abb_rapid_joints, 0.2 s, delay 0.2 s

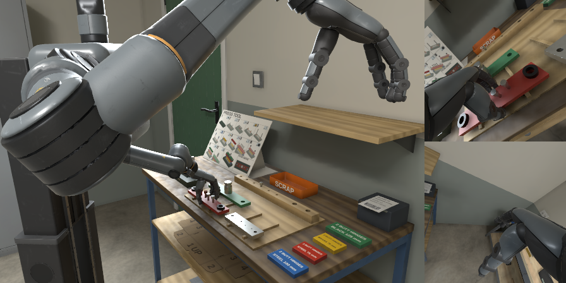R joints 45 72 -12 123 70 -98 48, 544 -268 528, 0 0 -100, 100 0 0, 96, tips 17 -13 122, 29 106 123, 6 107 125, -18 107 121. L joints -51 11 -2 121 -13 -39 42, 253 402 31, 1 0 -100, -82 -58 -1, 45, tips 17 -15 124, 26 -77 125, 6 -77 125, -15 -76 121. Torso joints 793. Base. Camera 390 -766 590, -9 96 -27, 100 9 -3
T_ROB_R: MoveAbsJ [45.3,72.4,-11.8,123.4,70.0,-97.7,47.6], vmax, fine, tool0;
T_ROB_R: g_MoveTo 96.0;
T_ROB_R: Set_thumb [16.8,-12.7,121.9];
T_ROB_R: Set_index [29.1,105.9,123.5];
T_ROB_R: Set_middle [5.6,107.0,124.6];
T_ROB_R: Set_ring [-18.0,106.8,121.1];
T_ROB_L: MoveAbsJ [-51.3,10.7,-1.6,120.5,-12.7,-39.3,42.4], vmax, fine, tool0;
T_ROB_L: g_MoveTo 45.1;
T_ROB_L: Set_thumb [16.9,-15.1,123.9];
T_ROB_L: Set_index [26.2,-76.7,125.0];
T_ROB_L: Set_middle [5.6,-76.6,124.9];
T_ROB_L: Set_ring [-15.2,-76.3,121.1];
Set_torso [792.6];
Set_base [0.0,0.0,0.0];

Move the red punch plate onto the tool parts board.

T_ROB_R: MoveAbsJ [45.4,72.4,-11.7,123.3,70.1,-97.9,47.6], vmax, fine, tool0;
T_ROB_L: MoveAbsJ [-53.6,13.6,-2.1,125.5,-11.6,-42.4,44.0], vmax, fine, tool0;
T_ROB_L: g_MoveTo 56.4;
T_ROB_L: Set_thumb [16.9,-7.4,123.4];
T_ROB_L: Set_index [26.8,-85.1,124.6];
T_ROB_L: Set_middle [5.6,-85.5,124.5];
T_ROB_L: Set_ring [-15.8,-84.5,121.0];
Set_torso [791.4];
